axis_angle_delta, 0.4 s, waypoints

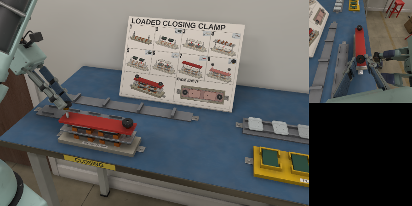R 339 160 128, 15 -64 -75, -85 -48 24, 30. Base. Camera -45 -455 549, 68 50 -54, 59 -81 0

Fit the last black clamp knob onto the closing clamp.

position: -0.1 -0.1 -0.3; rotation: 0.85 0.39 -0.36 0.3; gripper: 2.0
base: 0.0 0.0 0.0
